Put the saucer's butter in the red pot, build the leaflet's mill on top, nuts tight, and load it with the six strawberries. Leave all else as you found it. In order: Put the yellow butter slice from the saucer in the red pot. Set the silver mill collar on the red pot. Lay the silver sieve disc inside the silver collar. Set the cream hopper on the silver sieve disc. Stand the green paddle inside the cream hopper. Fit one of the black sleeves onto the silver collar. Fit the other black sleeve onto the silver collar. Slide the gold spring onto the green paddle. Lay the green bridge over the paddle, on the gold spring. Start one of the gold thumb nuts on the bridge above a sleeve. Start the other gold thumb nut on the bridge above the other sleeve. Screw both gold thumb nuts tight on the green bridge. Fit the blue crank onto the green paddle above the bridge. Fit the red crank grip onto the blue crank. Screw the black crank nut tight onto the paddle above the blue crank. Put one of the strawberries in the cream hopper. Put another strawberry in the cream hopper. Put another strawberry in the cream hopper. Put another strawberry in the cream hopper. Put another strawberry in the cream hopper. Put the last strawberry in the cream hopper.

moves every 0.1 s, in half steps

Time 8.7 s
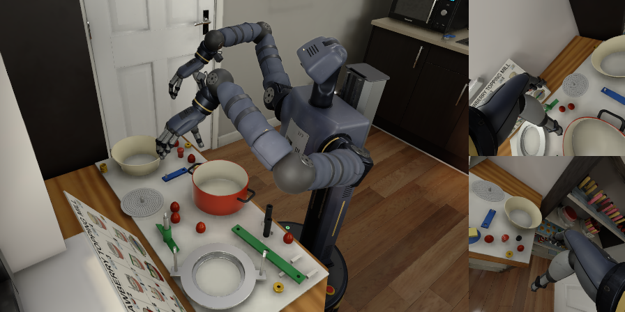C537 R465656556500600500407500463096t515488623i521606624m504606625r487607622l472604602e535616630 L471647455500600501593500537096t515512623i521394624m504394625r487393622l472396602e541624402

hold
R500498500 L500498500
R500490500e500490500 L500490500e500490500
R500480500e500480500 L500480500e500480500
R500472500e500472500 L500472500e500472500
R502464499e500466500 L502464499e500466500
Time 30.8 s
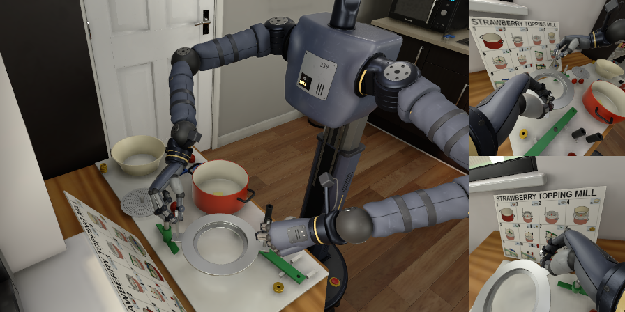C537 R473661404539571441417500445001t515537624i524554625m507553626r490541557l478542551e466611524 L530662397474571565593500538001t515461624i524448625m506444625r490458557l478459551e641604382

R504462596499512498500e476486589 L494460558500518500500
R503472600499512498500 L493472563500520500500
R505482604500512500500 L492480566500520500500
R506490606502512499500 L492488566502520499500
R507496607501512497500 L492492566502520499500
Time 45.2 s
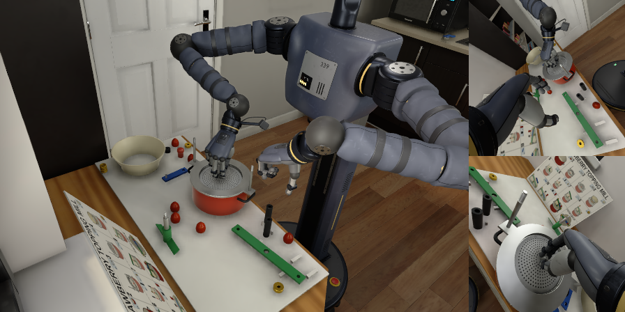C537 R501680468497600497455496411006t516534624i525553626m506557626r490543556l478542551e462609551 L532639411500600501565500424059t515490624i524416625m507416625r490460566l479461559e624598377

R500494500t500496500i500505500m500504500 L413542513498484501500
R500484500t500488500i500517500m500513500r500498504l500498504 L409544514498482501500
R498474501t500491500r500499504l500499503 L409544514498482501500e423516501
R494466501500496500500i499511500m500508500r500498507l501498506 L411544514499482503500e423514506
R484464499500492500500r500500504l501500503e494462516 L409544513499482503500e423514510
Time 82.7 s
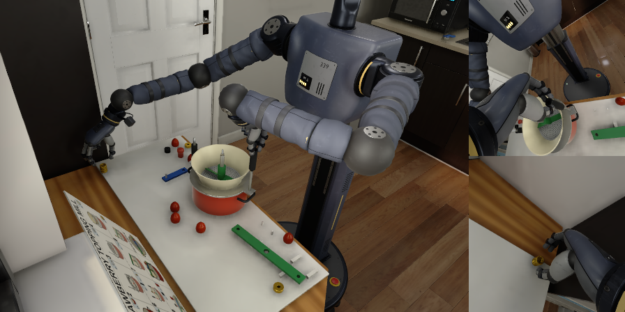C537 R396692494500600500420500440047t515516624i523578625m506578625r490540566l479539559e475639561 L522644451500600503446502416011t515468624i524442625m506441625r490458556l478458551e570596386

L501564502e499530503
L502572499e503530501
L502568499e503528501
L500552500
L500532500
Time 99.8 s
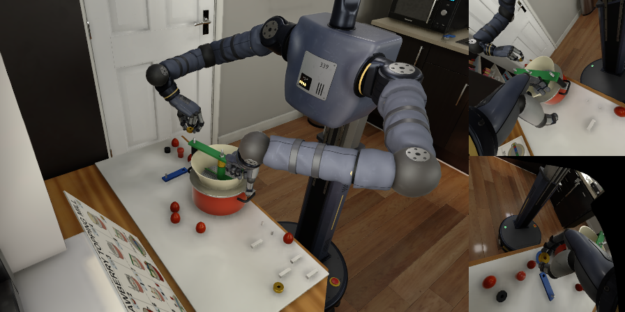C537 R471670518500600500599500488020t515530624i524564626m507565625r490540559l479540553e479629587 L517659431500600502523502403052t515487624i523420626m506420626r490459566l479461560e593601378

R522436412500464500500m499494498l500501498e443472408 L530520442500464500500
R521440408499464498500r499501498e446464400 L527520441498464501500
R520442406499464498500e450456395 L526520443497464499500
R521444408500466500500e459448395 L524522444499464498500
R519456420500470500500r500502499l500501499e470448406 L526524448500464500500
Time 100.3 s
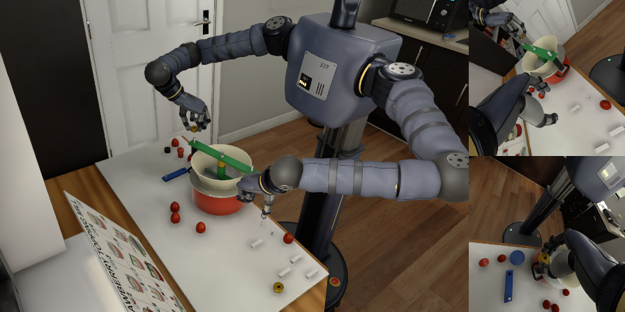C537 R477653493500600501598500522020t515530624i523564625m506565625r490541556l478541551e465618559 L525665415501600501555501416052t515487624i523420626m506420626r490459566l479461560e611601376

R516470435498474501500e481452423 L528524447500462500500
R511490457497480499500e490468452 L526524448498462501500
R506504480497486499500e496484473 L523524451498464501500
R502508495 L522526454500464500500
L521528452500464500500
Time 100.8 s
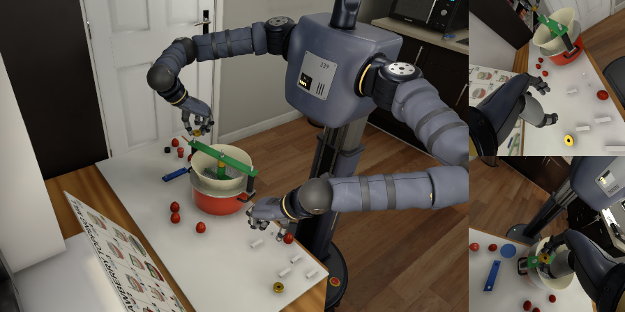C537 R479651483500600500593500537020t515530624i523564625m506565625r490543556l478542551e463611547 L532672401500600501580501441052t515487624i523420626m506420626r490459566l479461560e625601377

R500500500500500500500 L522530454498464501500
R500500500 L523532456498464501500
L520534459500462500500
L517534461500462500500
L516538464499464498500
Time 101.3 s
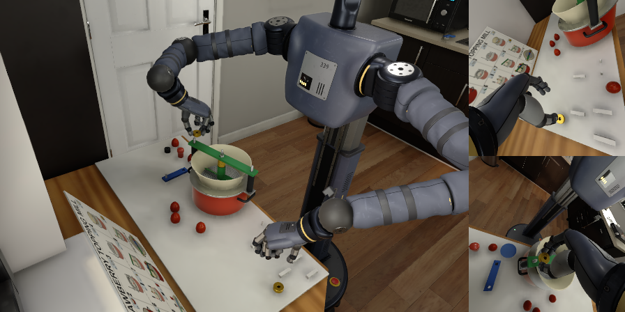C537 R479651483500600500593500537020t515530624i523564625m506565625r490543556l478542551e463611547 L538681389500600501596501472052t515487624i523420626m506420626r490459566l479461560e633602379

L516542468497464499500e505500502
L513546472498462501500
L509548478500464500500
L506542488500472500500
Rt500511497 L501528497498482501500
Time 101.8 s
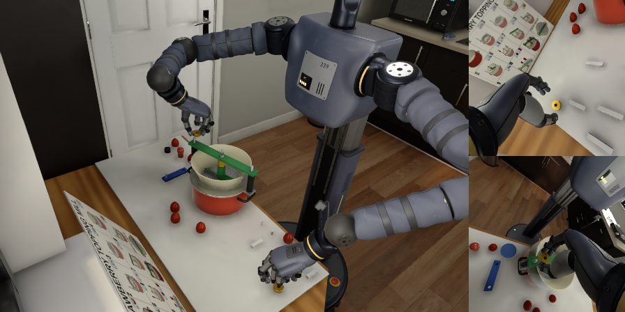C537 R479651483500600500593500537020t515530624i523564625m506565625r490543556l478542551e463611547 L541693382500600500600500504052t515487624i523420626m506420626r490459566l479461560e634604380

L500512500
L500504500500498500500
hold
hold
hold
R496502502
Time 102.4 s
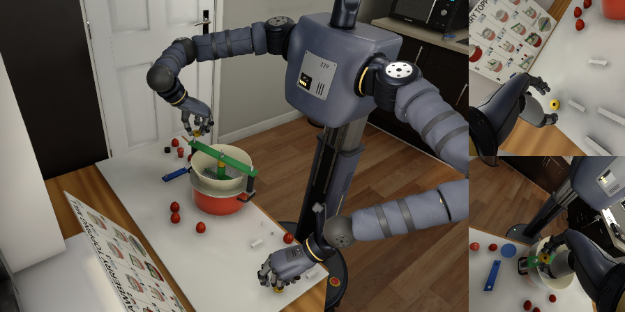C537 R479651483500600500593500537020t515530624i523564625m506565625r490543556l478542551e463611547 L541695382500600500600500507052t515487624i523420626m506420626r490459566l479461560e633606380

R494504505e497488508
R491504509e496484506
R493504508e497486508
R495506504e497488504
R498508501e498490501
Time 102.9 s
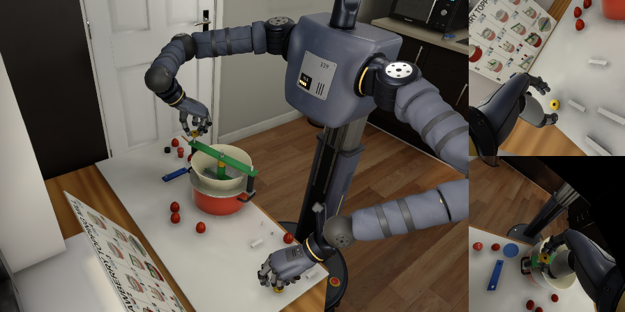C537 R477652484500600500593500537020t515530624i523564625m506565625r490543556l478542551e462608549 L541695382500600500600500507052t515487624i523420626m506420626r490459566l479461560e633606380

R500510500e498490501
R500512500e499492503
R500514500e500498500
R500514500
R500514500
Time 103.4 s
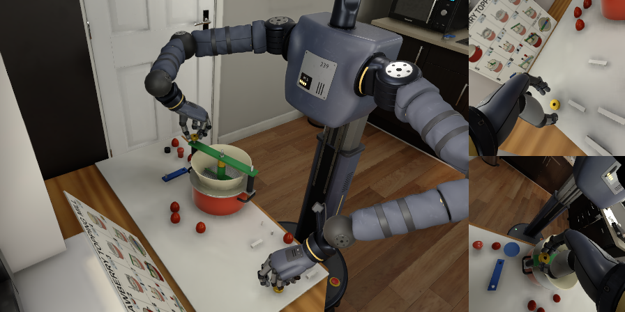C537 R477656484500600500593500537020t515530624i523564625m506565625r490543556l478542551e462607549 L541695382500600500600500507052t515487624i523420626m506420626r490459566l479461560e633605380

R500512500
hold
R500502500
hold
hold
L500506500t500496500i501504500m500505500
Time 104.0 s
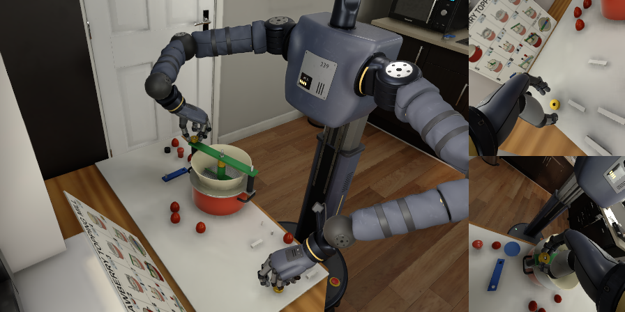C537 R477657484500600500593500537020t515530624i523564625m506565625r490543556l478542551e462608549 L541695382500600500600500507052t515487624i523420626m506420626r490459566l479461560e633605380

L500512500t500495500i501505500
L502522499t500495500i500505500m500506500
L502530499t500496500i500506500m500506500
L501526502t500496500i500506500m500506500
L498516501t500496500i500506500m500506500
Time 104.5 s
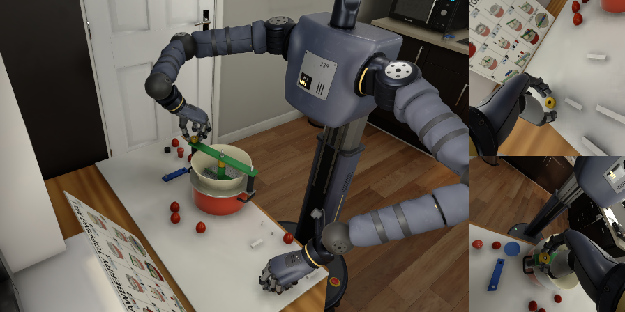C537 R477657484500600500593500537020t515530624i523564625m506565625r490543556l478542551e462608549 L541701382500600500600500507038t515481625i524428626m506428626r490459566l479461560e631608380

L500508500t500496500i500506500m500506500
Lt500495500i500506500m500506500
Lt500495500i500506500m500506500
Lt500495500i500506500m500506500
Lt500495500i500506500m500506500
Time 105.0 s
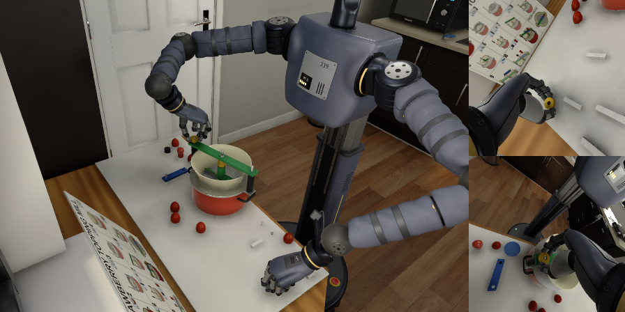C537 R477657484500600500593500537020t515530624i523564625m506565625r490543556l478542551e462608549 L541702382500600500600500507023t515475625i524437626m506437626r490459566l479461560e631609380

Lt500499500i500506500m500501500
Lm500500499
Lt500493498i499503499m500504498r500500499
L500490500500498500500t501487497i499503498m500507497r500500497l500500498
L499476503500496500500t501490498m500505499l501500497
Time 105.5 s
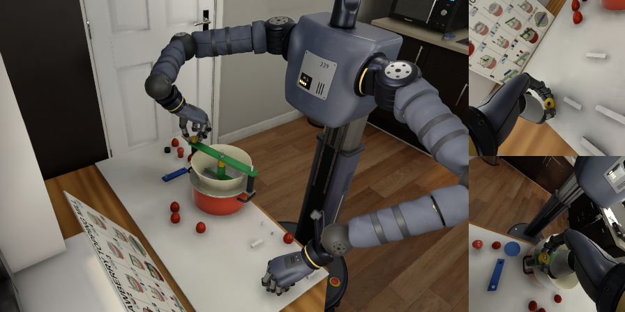C537 R477657484500600500593500537020t515530624i523564625m506565625r490543556l478542551e462608549 L541701382500600500600500508020t515474625i524440626m506438626r490459565l479461559e631608380

L494460520500488500500t501490498m500505498r500500497
L488448541500480500500t501490498i499504499r500500497l501499497
L483442561500472500500m500506498
L481438576500468500500t500488498i499505499r500500497l500500498e488508499
L479438581500468500500t500487497i499506498m499507497r500500497l500500498e471508494
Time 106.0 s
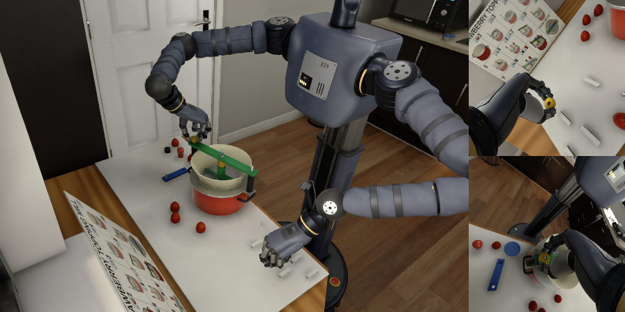C537 R477657484500600500593500537020t515530624i523564625m506565625r490543556l478542551e462608549 L538687395500600500596500527020t516474625i524440626m507438626r490459561l479460555e633609381

L477438582500468500500t500486497l500500498
L478438584500466500500r500499497l500499498
L478438584500466500500l500499498
L478440584500468500500
L478440584501468497500r500499498l500499499e377526503
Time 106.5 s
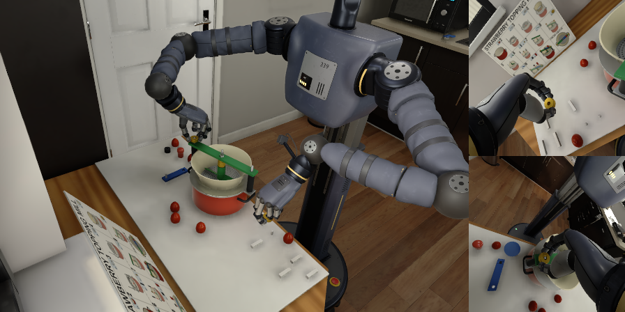C537 R477657484500600500593500537020t515530624i523564625m506565625r490543556l478542551e462608549 L532670417499600500584501555019t515474625i524440625m506439626r490459557l478459552e615615379

L478440584501468497500e361524515
L478440584499468498500e349514528
L479442585501468497500e342490540
L477444582501468497500e340442545
L481454571499472498500e360404545
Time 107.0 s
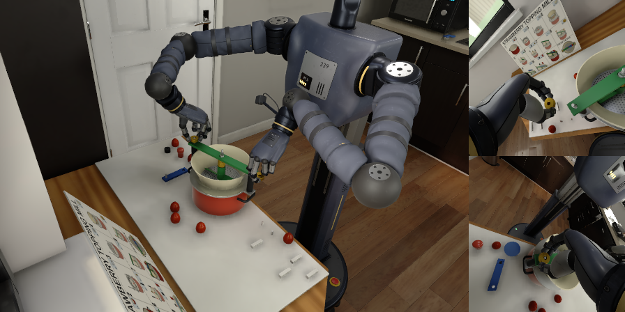C537 R477657484500600500593500537020t515530624i523564625m506565625r490543556l478542551e462608549 L526654440499600501563500577019t515474625i524440625m506439626r490458556l478459551e575613386

L485468556499474498500e390394548
L492488535499480498500e433432536
L497504517499486498500e465472523
hold
L498502501
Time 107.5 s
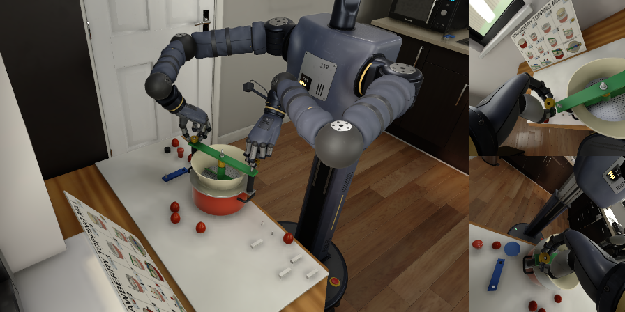C537 R477657484500600500593500537020t515530624i523564625m506565625r490543556l478542551e462608548 L523651449500600499550501586019t515474625i524440625m506439626r490458556l478459551e558598395

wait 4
Rt500511497m500493497
hold
hold
L497502504e496494502
L494506507e490484507
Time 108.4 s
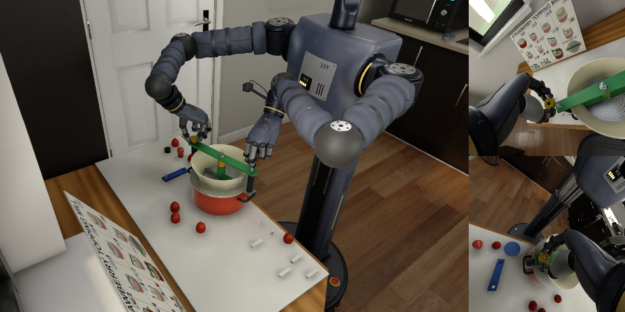C537 R477657484500600500593500537020t515529624i523564625m506565625r490543556l478542551e462608549 L523651449500600500550500586019t515474625i524440625m506439626r490458556l478459551e558598395

L495506509e490486507
L495504509e490488507
L496506506e490480507
L499510503e493484503
L499510498e498488501
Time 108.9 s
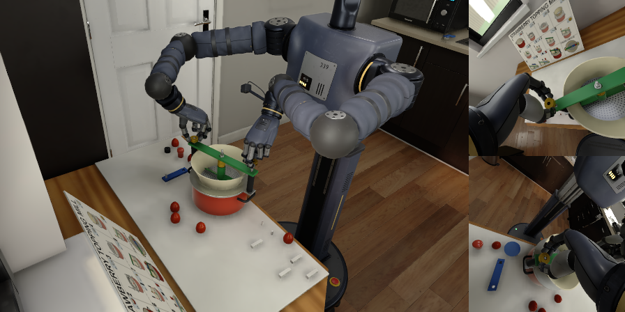C537 R477658484500600500593500537020t514529624i523563625m506564624r490543556l478542551e462608549 L522653451500600499550500586019t515474625i524440625m506439626r490458556l478459551e555594397

L500512500e497490499
L500512500e495484504
L500514500e496484502
L500514500e495488504
L500512500e496488502
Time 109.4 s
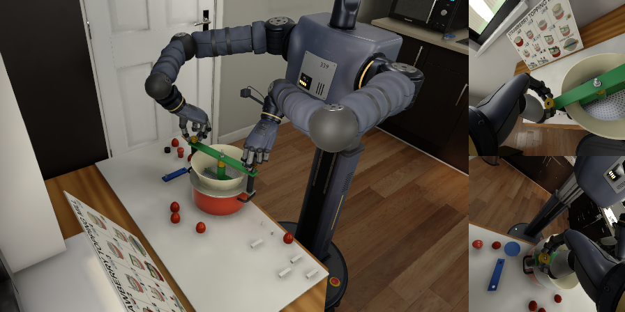C537 R477657484500600500593500537020t514529624i523563625m506564624r490543556l478542551e462608549 L522657451500600500550500586019t515474625i524440625m506439626r490458556l478459551e554590398

Le498492501
hold
Ri500495499m500495498
hold
Rt501513497m500494498 Lt499485495m500507497r500499500
Rt501514496i499494498m500493498 Lt500484495i499506498m500508497e503520496
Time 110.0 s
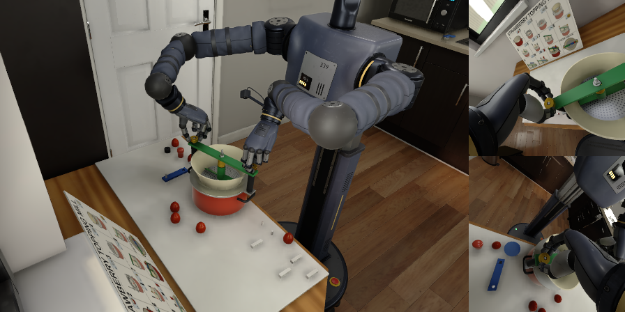C537 R477657484500600500593500537019t514529624i524563625m506565625r490543556l478542551e462608549 L522657451500600500551500586019t515473625i524440625m506439625r490458556l478459551e554589398

Le506536493
Le509546491
R500500500500508500500 L500502500500508500500e514540487
R500500500500522500500 L500502500500522500500e520520482
R500500500500542500500 L500500500500540500500
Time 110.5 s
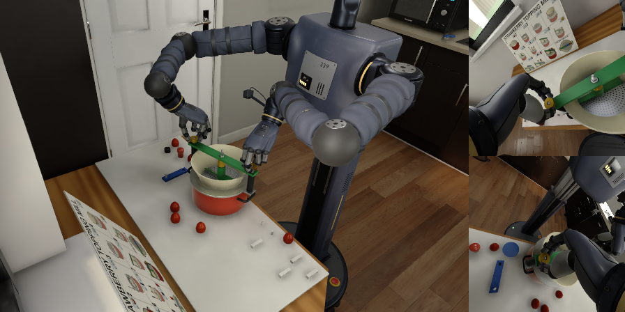C537 R477657484500600500596500526019t514529624i524563625m506565625r490543556l478542551e462608550 L522658451500600500560500580019t515473624i524440625m506439626r490457556l478459551e557598396

R500500500500558500500 L500502500500558500500
R500500500500574500500 L502502499502576499500e567464450
R500502500500586500500 L502502499502588499500
R500502500500594500500e515492583 L502502499500594500500e595468448
R500500500500594500500 L501502497500594500500
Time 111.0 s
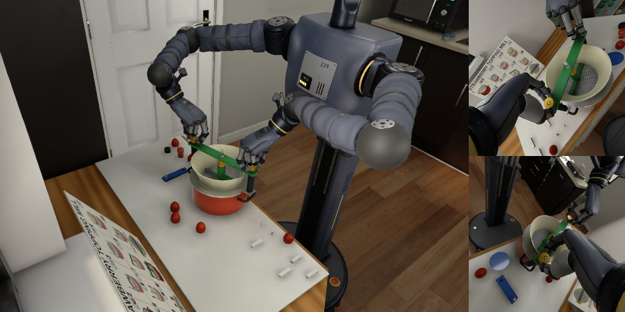C537 R477658484500600501588500452019t514530624i524563625m506565625r490543556l478542551e464608568 L522658451501600499599500517019t516473624i524440625m506439626r490457556l478459551e575590384

R498500501498594501500 L503502496502594499500e588462467
R498502501498594501500 L503502496502596499500
R498500501500584500500 L503502496502584499500
R498500501500568500500 L501502497502568499500t498485496i499508497m500510496e513446505
R497502499498558501500 L501504497502558499500
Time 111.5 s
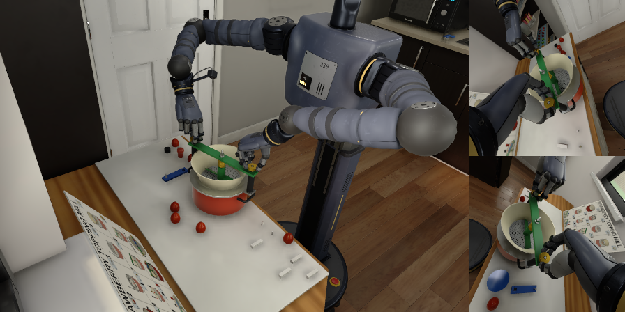C537 R477658484500600500532500405019t515530624i524564625m506565625r490543556l478542551e470605584 L522658451500600500583500444019t516472624i524439625m507438626r490457556l478459551e588578380

R497500499498554501500 L501502497502554499500
R498500501500550500500e507490514 L500502496500550500500e487476510
R498500501501548502500 L498502496500546500500e502532490
R497500499501548502500 L498502496502546499500e506570484
R497500499501554502500 L501502497501554497500e503586483
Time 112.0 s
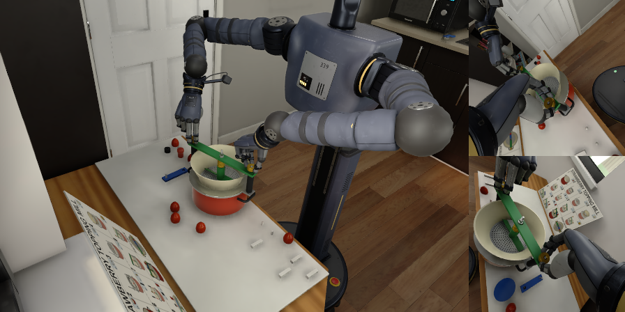C537 R477658484500600500485500401019t515530624i524564625m506565625r490543556l478542551e471604588 L522658451500600500549500413019t514472624i525440625m507438626r490457556l478459551e587579381

R498500501502568499500e496520487 L501502497499568498500
R498502501500580500500 L501502497499582498500t501485496i498507498
R497500499500590500500 L500502500499590498500
R497500499500594500500 L500502500501594497500e431528526
R497500499500594500500 L499502498501594497500
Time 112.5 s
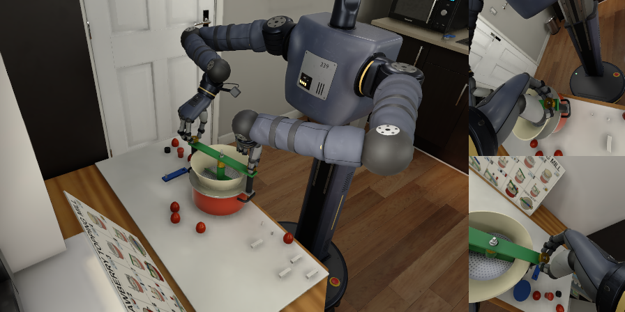C537 R477658484500600500420500441019t515530624i524563625m506565625r490543556l478542551e468611578 L522658451500600500473500404019t514473624i524440625m507438626r490457556l478459551e576593383

R497500499500592500500 L499502498499592498500e424508541
R498500501502584499500e486528400 L500500500500584500500
R498500501503572501500e486504414 L498500501499572498500t502485496m499510496
R498500501503554501500e488488437 L498502501499554498500
R498500501500536500500e491474458 L498500501500534500500
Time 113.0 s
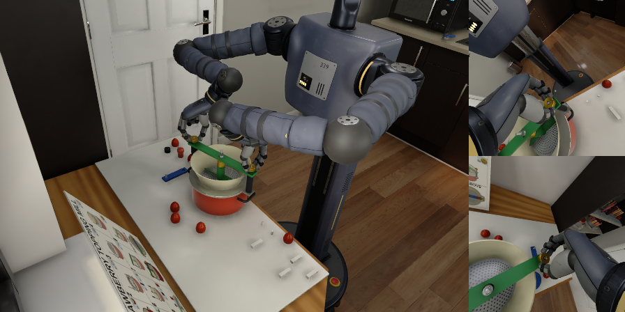C537 R477658484500600499400500502019t515529624i524563625m506564625r490543556l478542551e464616555 L522658451500600501420501440019t516473624i524440625m507438625r490457556l478459551e561594392

R498500501500518500500t502514497m500493497 L500500500498516501500
Re497486493
hold
L498500501500500500500
Rt501511497i499496499m500495498 L498502501t500489498i499505499m499507498
R500502500t500503500i500499500m500499500 Lt500497499i500501499m500502499
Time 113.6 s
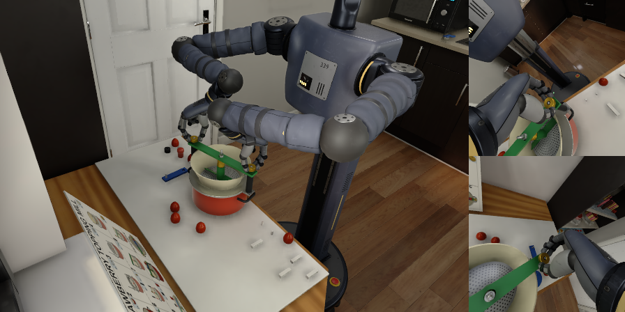C537 R477658484500600500400500507020t515529625i524563625m506564625r490543556l478542551e463612553 L522658451500600500417500444019t516473624i524440625m506438625r490457556l478459551e559594394

Rt500499500i500501500m500501500e497488499 L500504500t500501500i500499500m500499500
R500502500502496499500t500497500i500502500m500502500 L500502500500496500500t500502500i500498500m500498500
R500500500502490499500t500496500i500503500m500503500 L499500498500492500500t500503500i500497500m500496500
R500500500500480500500t500495500i500505500m500505500 L500500500500480500500t500504500i500495500m500495500
R501500502500466500500i500505500r500499502l500499501 L500500500500464500500t500505500i500490500m500491500r500502504l500501504
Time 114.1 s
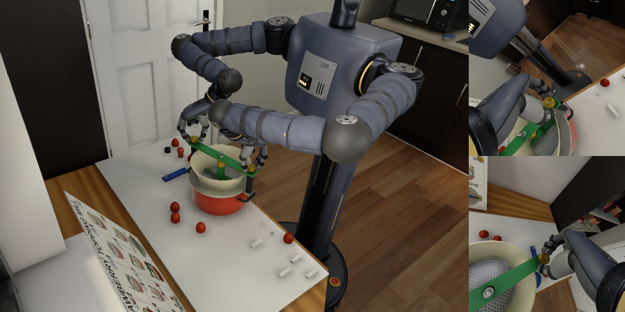C537 R477658484500600500400500499028t515524625i524567625m507568625r490543556l478542551e463610555 L522658451500600500422500438027t516477624i524436625m506434625r490457556l478459551e561594392

R501500502500442500500i500504500m500503500r500498506l501498505 L501500502500442500500t499501500i500492500m500494500r500501504l500501503e540498472
R500498500500424500500t500499499i500503500r500498505l500498504 L501500502500424500500i500496500m500497500r500502507l501502506
R500498500500412500500m500501500r500498504l501499506 L502500499501412502500e569494458
R501498502499406498500r500498504 L502500499501406502500r500501505l501501504
R503498501499402498500l501500504e530468594 L502498499500404500500r500500502e573478467
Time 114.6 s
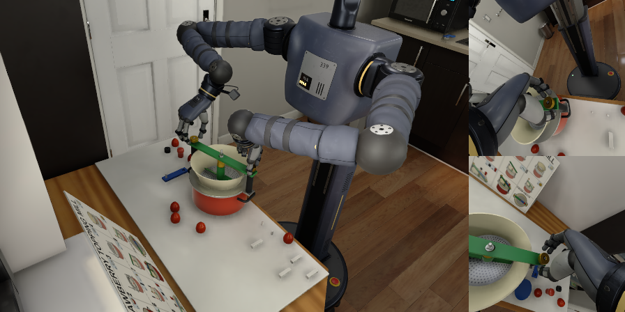C537 R477658485500600501425501434034t515522624i524571625m507571625r490540562l479539557e466604576 L522658451500600500482500402034t515478624i524429625m506428626r490460564l479461558e576593383

R500498500497404499500r500500502l500500502 L500498500500406500500r500500502
R498500501497414499500r500500502 L498498501501414502500l500500501e552462484
R498500501497422499500r500501501 L499500503501422502500e530430497
R499498498497432499500r500501501 L500500500500432500500e506400513
R497498499498446501500r500501501 L500498500500446500500e490402525
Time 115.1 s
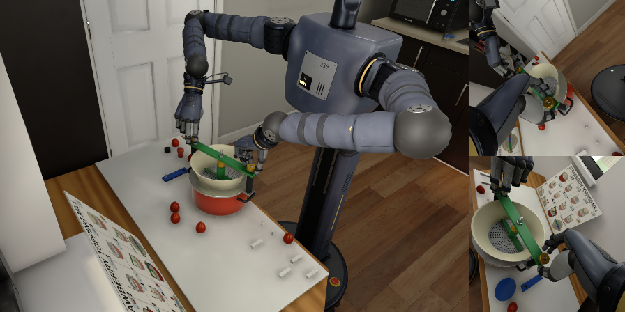C537 R477658484500600500492500400034t515522624i524571625m507571625r490540565l478539559e470598587 L522658451500600499555499417034t515478624i524429625m506428626r490460566l479461560e586577381

R498500501498454501500 L500500500500454500500
R500500500500456500500 L501500502500458500500
R502500499500456500500 L503500501500456500500
R502500499500444500500 L500500500500444500500
R502500499502432499500 L499500498501432502500
